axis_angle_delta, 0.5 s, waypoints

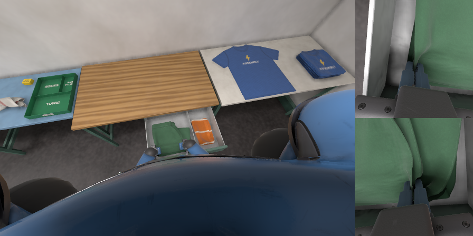R 315 -102 74, 26 14 -96, 0 -99 -14, 8. L 314 110 74, 25 -6 -97, 0 -100 6, 7. Base. Camera 90 -12 1083, 42 -9 -90, -20 -98 0

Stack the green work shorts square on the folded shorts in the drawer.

right position: -1.1 -0.1 -1.9; rotation: -0.69 0.03 -0.72 0.2; gripper: 0.4
left position: -1.0 0.1 -1.8; rotation: 0.98 -0.21 0.04 0.4; gripper: 0.5
base: 0.0 0.0 0.0
